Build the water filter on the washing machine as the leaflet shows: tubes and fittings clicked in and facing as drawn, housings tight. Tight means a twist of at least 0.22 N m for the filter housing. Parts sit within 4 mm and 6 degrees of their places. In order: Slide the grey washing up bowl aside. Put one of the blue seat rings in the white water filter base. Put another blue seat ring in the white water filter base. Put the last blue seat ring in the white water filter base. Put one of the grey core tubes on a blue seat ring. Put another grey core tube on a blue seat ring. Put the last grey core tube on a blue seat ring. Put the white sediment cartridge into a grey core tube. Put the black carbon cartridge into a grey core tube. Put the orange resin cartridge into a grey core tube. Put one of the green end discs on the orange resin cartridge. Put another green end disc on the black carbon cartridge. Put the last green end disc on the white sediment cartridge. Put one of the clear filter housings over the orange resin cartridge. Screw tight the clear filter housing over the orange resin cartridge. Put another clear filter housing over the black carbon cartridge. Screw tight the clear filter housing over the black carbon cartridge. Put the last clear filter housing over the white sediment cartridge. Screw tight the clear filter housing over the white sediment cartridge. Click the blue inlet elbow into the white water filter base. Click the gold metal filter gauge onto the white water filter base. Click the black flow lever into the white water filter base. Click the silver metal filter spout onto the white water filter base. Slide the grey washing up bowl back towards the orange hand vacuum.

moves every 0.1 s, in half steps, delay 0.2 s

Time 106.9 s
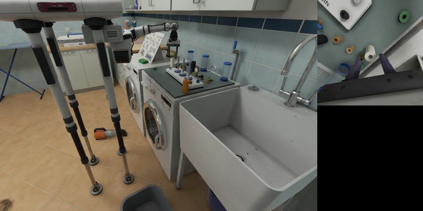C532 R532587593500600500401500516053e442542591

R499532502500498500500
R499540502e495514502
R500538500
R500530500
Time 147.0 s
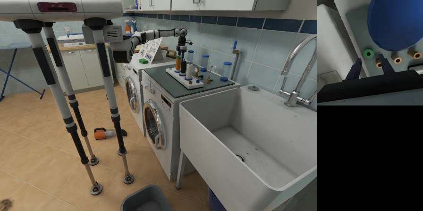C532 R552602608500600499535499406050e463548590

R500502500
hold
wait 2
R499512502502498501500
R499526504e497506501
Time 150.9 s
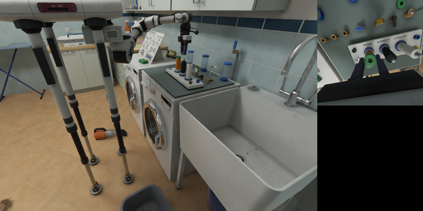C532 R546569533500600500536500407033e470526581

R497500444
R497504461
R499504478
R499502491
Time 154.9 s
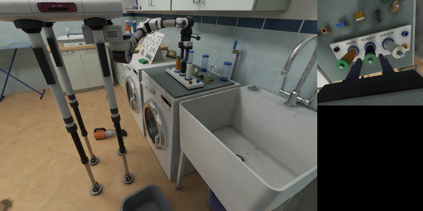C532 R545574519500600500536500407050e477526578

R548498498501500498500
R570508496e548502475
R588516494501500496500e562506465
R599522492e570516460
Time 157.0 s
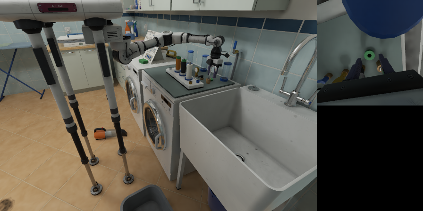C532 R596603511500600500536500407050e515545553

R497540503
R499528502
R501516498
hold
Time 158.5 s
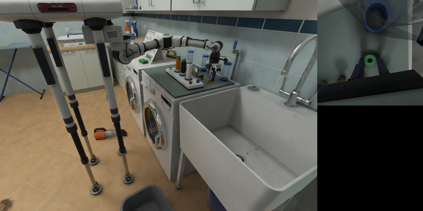C532 R595611512500600500535500406033e515550554

R500480500
R497462501e496474499
R493444502e494464500
R487428501e485460505
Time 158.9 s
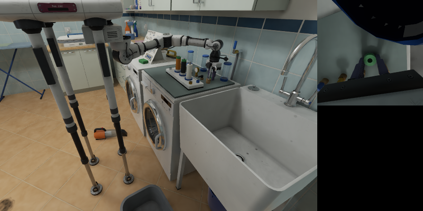C532 R595607512500600500535500406033e515547554

R473416503500498500500e481456510
R462412505e472456519
R449414507e463452525
R439422503
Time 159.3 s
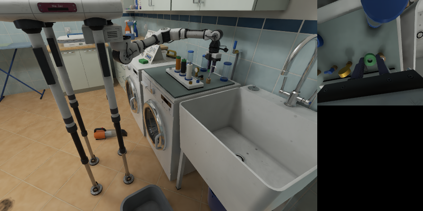C532 R590589513501600500536499407033e510538557

R431430496
R425444485
R420460473e459468523
R423474467e463470519
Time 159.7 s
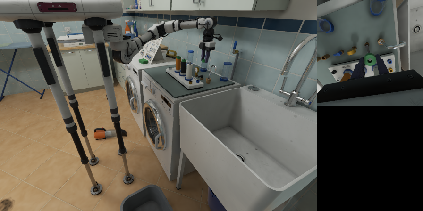C532 R575574512501600500536499407033e501529563

R426480464e470484517
R433486467499502502500e486508516
R445492471e495518513
R460500477
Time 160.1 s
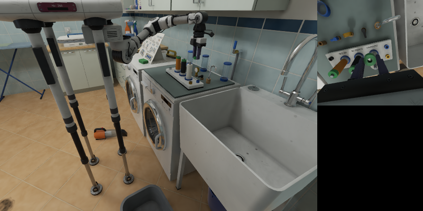C532 R559569504501600500535500406033e494526567

R473506481
R483506487
hold
hold
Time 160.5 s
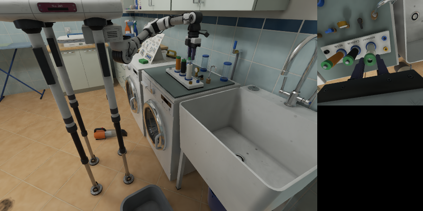C532 R552569500500600500535500406033e494527568

hold
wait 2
R501502498
R501506496
R501508496502500501500
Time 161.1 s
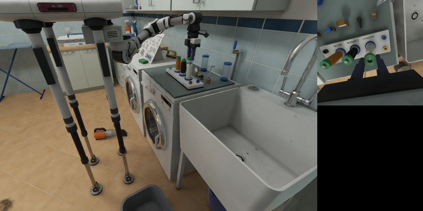C532 R552570500500600499535499406033e494527568

R501508498
R500508500
R498510499
R500510500
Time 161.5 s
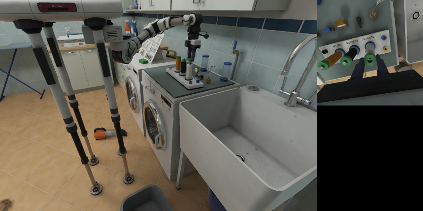C532 R552571500500600500535500406033e495528568

R500510500
R500512500
R500512500
R500512500
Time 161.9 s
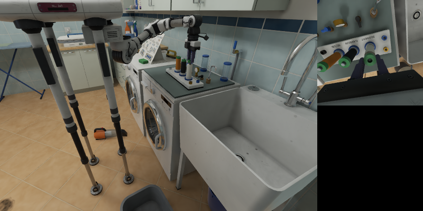C532 R552574500500600500535500406033e495529568

R500510500
R500510500
R500512500
R500510500
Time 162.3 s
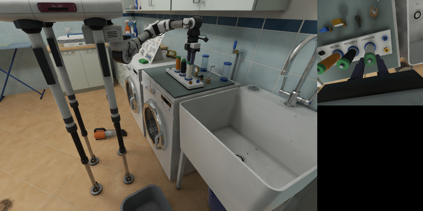C532 R552576500500600500535500406033e495530569

hold
R500500500
hold
hold
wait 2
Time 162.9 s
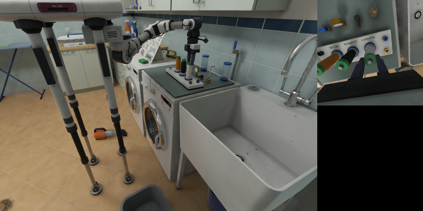C532 R552577500500600500535500406033e495531569

hold
R500500500500500500537
hold
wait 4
R500492500
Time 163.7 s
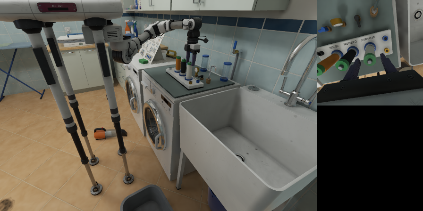C532 R552577500500600500535500406070e495531569

R500478500
R503470503
R509474512
R516484525
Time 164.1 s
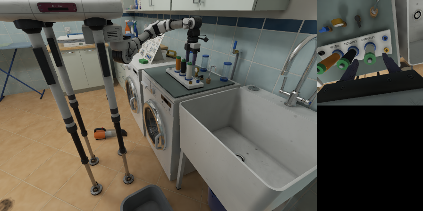C532 R552574500500600500535500406070e495529568

R528496545
R541502562497500501500
R552506574497500503500e497514509
R558506585499500504500e500510504
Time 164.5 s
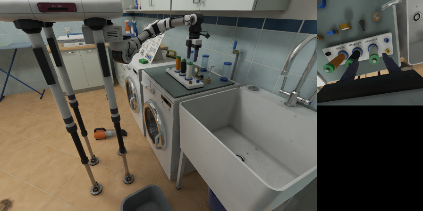C532 R557571507499600500535500406070e494531570

R559504590e506512500
R561504590e509514499
R562504591e513510494
R562502591501500496500e516506491
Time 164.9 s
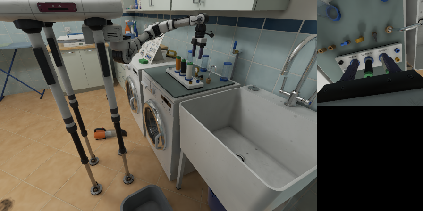C532 R570572525497600498535499406070e495534570

R563500589505500493500e517506487
R562500587505500493500e523506483
R560502582502500494500e527506478
R552502572e531506473
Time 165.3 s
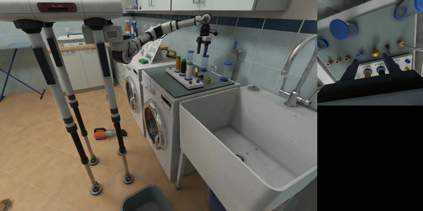C532 R583572545499600500535500406070e499535568

R544504561e534506470
R535508545502500501500
R523514530
R513514516
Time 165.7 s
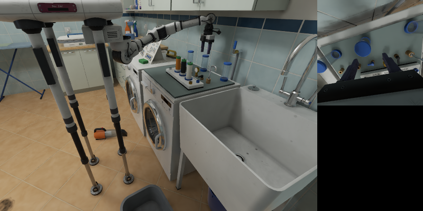C532 R593573561500600500535499406070e506537561

R506506507
hold
hold
R500500500
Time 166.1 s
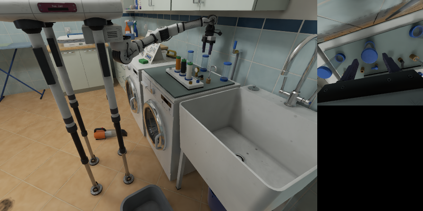C532 R596575564500600500535500406070e508538560

hold
hold
hold
R499520502
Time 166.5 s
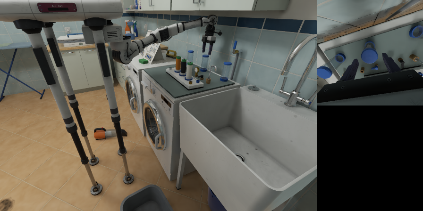C532 R596575564500600500535500406070e508538560

R500538504497498501500
R500548504
R500544500500500500500
R498536499
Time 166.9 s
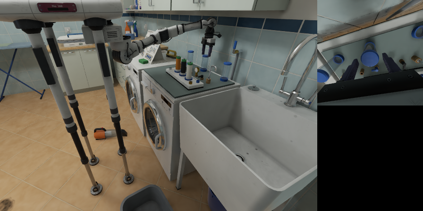C532 R596582564500600499536499407070e507542562

R500524500
R500514500
hold
hold
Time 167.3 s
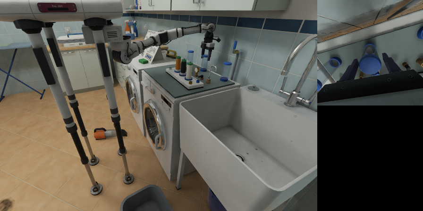C532 R596588564500600500536500407070e507545563

hold
R500498500500500500460
R500498500500500500460
R500500500500500500460e498492499
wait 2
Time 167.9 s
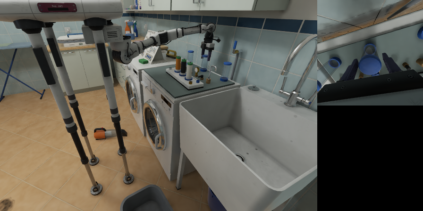C532 R596588564500600500536500407070e506544563

hold
hold
hold
R500500500500500500460
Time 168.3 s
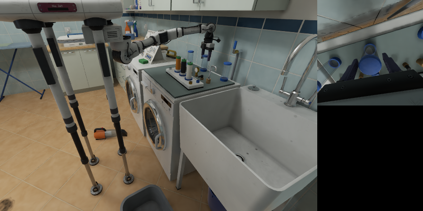C532 R596588564500600500536500407066e506544563

R500500500500500500460
R500500500500500500490
R500500500500500500490
R498494499500500500490
R494484500
R481474499
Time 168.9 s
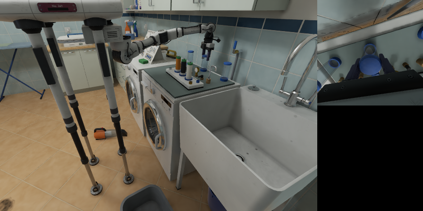C532 R596588564500600500536500407052e506544563

R461472496
R438472494
R419474494e429482555
R408474494e421480554
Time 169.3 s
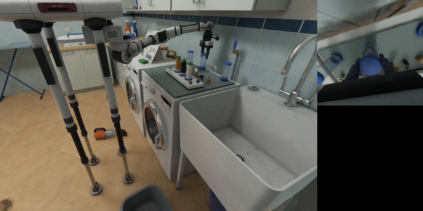C532 R590583563500600500536500407052e499541570

R403472492e418482549
R402470489499502502500e416484542
R402468489e417484535
R404460488e422480527
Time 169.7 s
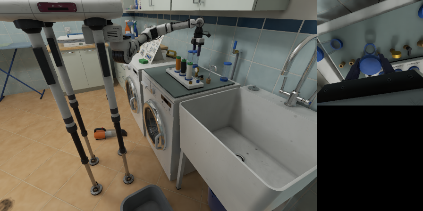C532 R570577562501600500535500406052e480537581

R410450488e427474518
R419438487e437468509
R431426485
R444422479
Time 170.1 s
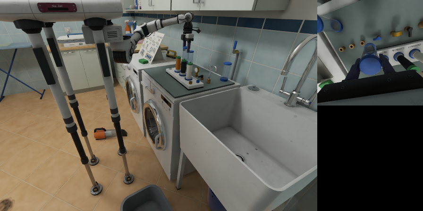C532 R550567560501600500535500406052e464532585

R460422470
R475434459
R487450448e507462481
R495468445
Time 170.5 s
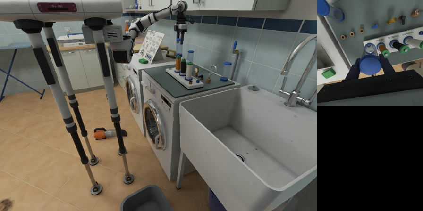C532 R539551554500600500535500406052e460524583

R499482444
R500494453500498500500
R499504468
R501506481
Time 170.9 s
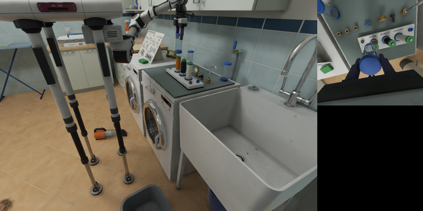C532 R538545542500600500535500406052e463519580

R501504492
hold
hold
hold
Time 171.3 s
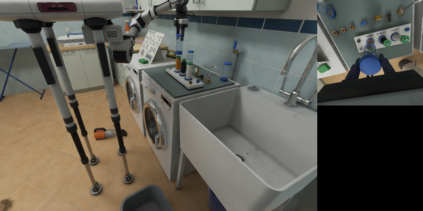C532 R538546539500600500536500407052e463519580

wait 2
R500504500
R501508498498500499500
R501508498
R500508500
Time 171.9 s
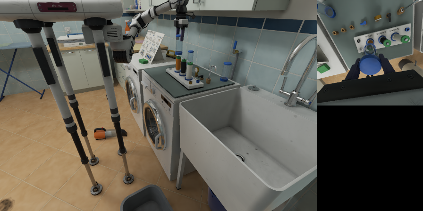C532 R538547539500600499536499407052e463520580

R500510500
R500512500
R500510500
R500510500
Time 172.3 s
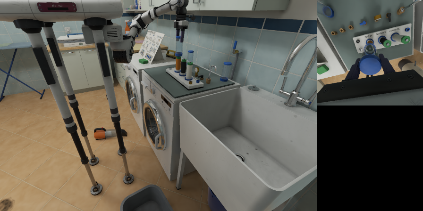C532 R538549538500600499536499407052e463521581

R500510500e496498499
R500510500
R500508500
R500506500
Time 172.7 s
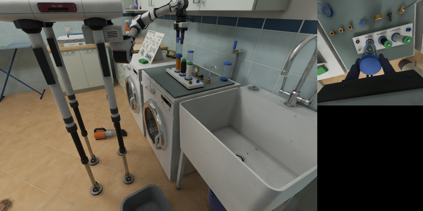C532 R538552539500600499536499407052e463522581

R500504500
hold
hold
hold
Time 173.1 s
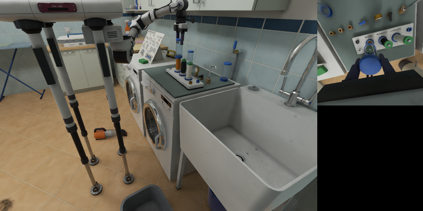C532 R538553539500600499536499407052e463522582

R498518499
R499538497
R501556498
R500562500
R500560500e496522511
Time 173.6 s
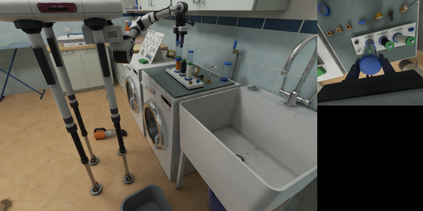C532 R538560538500600499536499407052e463526583

R498550499
R498536499
R500524500
R500512500
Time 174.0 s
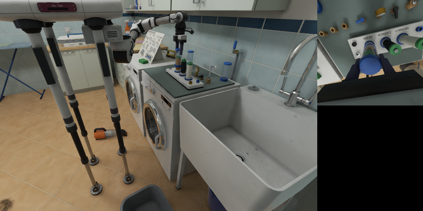C532 R538571538500600499536499407052e462530586

R500504500
hold
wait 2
R502500501
R503502503
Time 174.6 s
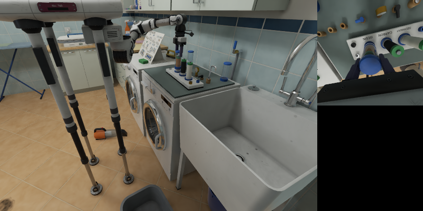C532 R538573538500600499536499407052e462531586

R501506503
R500508500
R500508500
R500506500
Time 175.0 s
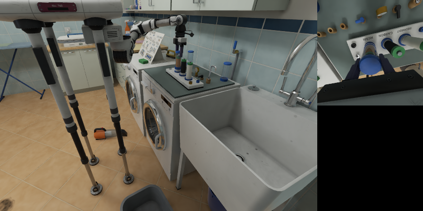C532 R538574539500600499536499407052e462532586

R500506500
R502508501
R500500500
hold
hold
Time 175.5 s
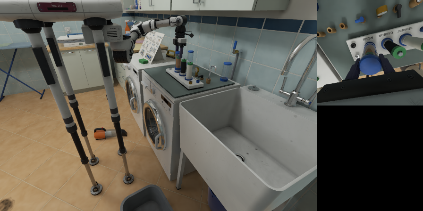C532 R538575539500600499536499407052e462533586

hold
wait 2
R502500501500522500500
R502500501500548500500
R502500501500574500500e511526506
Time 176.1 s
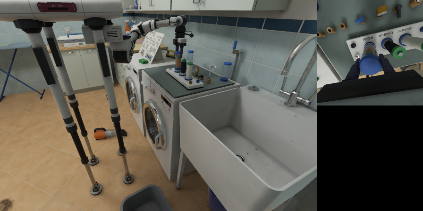C532 R538575539500600499534499406052e462534586

R502500501501594498500e502504501
R502500501501604498500e500502500
R502500501501606498500e496494499
R502500501501606498500e500500500
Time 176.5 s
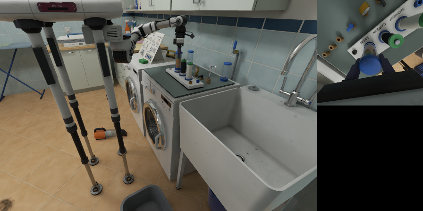C532 R538575539500600499475499403052e464536587

R502500501499606497500e497500501
R502500501498606499500e499504502
R502500501499606497500e498498499
R502500501499606497500e498498499
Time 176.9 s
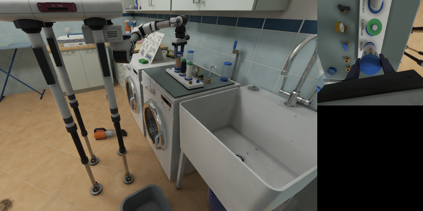C532 R538575538500600499413500451052e464536587

R502500501499606497500e501510503
R502500501499606497500e500502500
R502500501499604497500e497502501
R502500501498604499500e496496500
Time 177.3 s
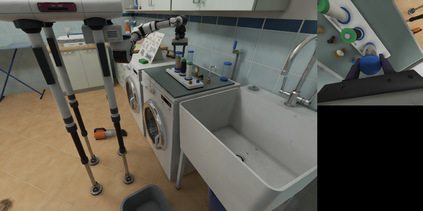C532 R538575538500600499404500529052e464536587

R504500501498606499500e501508503
R504500501496606499500e497502501
R504500501496606499500e499506502
R503500499496606499500e507524505
